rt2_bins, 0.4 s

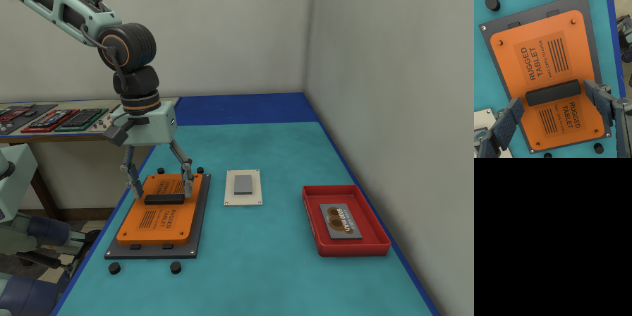R 440 -263 60, 1 0 -100, -92 40 -1, 94. Base. Camera 429 -744 400, 30 80 -52, 93 -38 -4

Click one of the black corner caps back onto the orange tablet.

0 164 167 135 128 128 128 175 128 128 128
